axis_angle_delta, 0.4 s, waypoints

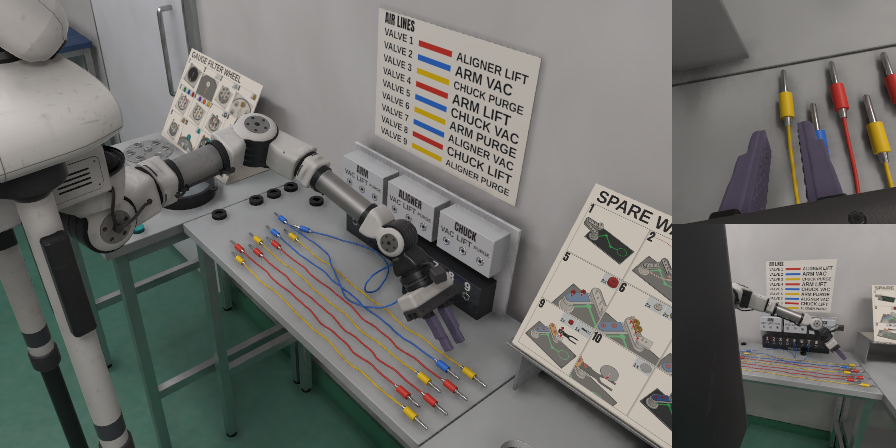R 676 -469 54, -3 -70 -71, -100 4 0, 23. Camera -101 -963 917, 57 60 -55, 72 -69 -1

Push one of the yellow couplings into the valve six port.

position: -0.2 -0.3 -0.1; rotation: -0.08 -0.08 -0.99 1.9
